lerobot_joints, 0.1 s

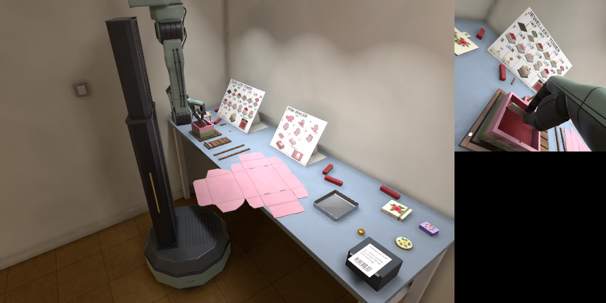R joints -98 -7 110 -47 -103 69, 185 337 116, 17 -16 -97, 96 26 12, 0, tips 20 48 149, 22 66 151, 8 53 82, -14 49 72. Torso joints 784. Base. Camera 142 -1343 824, 11 86 -50, 99 -15 -5
{"j1.pos": -98.3, "j2.pos": -7.4, "j3.pos": 110.0, "j4.pos": -46.7, "j5.pos": -102.9, "j6.pos": 68.7, "grip.pos": 0, "thumb_x.pos": 19.7, "thumb_y.pos": 48.2, "thumb_z.pos": 148.8, "index_x.pos": 22.0, "index_y.pos": 65.9, "index_z.pos": 150.7, "middle_x.pos": 8.1, "middle_y.pos": 52.6, "middle_z.pos": 81.5, "ring_x.pos": -13.6, "ring_y.pos": 49.3, "ring_z.pos": 72.5, "t1.pos": 784.2, "forward.pos": 0.0, "left.pos": 0.0, "turn_left.pos": 0.0}

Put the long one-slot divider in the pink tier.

{"j1.pos": -98.5, "j2.pos": -7.4, "j3.pos": 109.5, "j4.pos": -47.1, "j5.pos": -102.6, "j6.pos": 69.3, "grip.pos": 0, "thumb_x.pos": 21.3, "thumb_y.pos": 53.4, "thumb_z.pos": 147.7, "index_x.pos": 22.8, "index_y.pos": 59.6, "index_z.pos": 149.0, "middle_x.pos": 8.2, "middle_y.pos": 52.6, "middle_z.pos": 81.6, "ring_x.pos": -13.7, "ring_y.pos": 49.3, "ring_z.pos": 72.6, "t1.pos": 784.2, "forward.pos": 0.2, "left.pos": 0.0, "turn_left.pos": 0.0}
